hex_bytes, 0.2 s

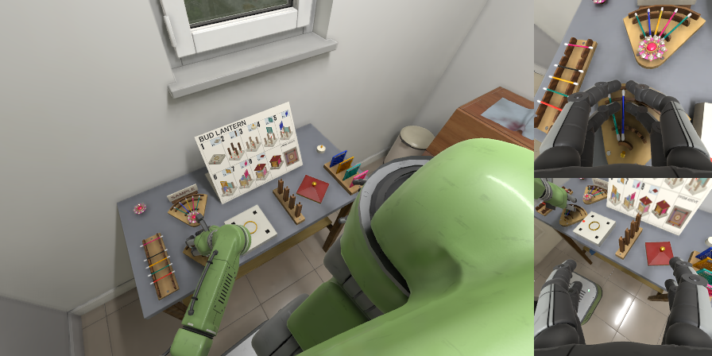R 253 600 364, -64 70 33, 46 1 89, 126, tips 18 -74 147, 18 74 147, -18 74 147, -18 -74 147. L -235 771 326, -59 75 32, 67 23 71, 5, tips 18 11 146, 18 -11 147, -18 -11 147, -18 11 147. Base. Camera 811, 0 79 61, 100 0 0

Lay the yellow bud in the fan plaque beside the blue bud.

8008008008008008000008008008008008008008008008008008008008197ED7E88198047C8F35800800800800800800800800800800800800800800800
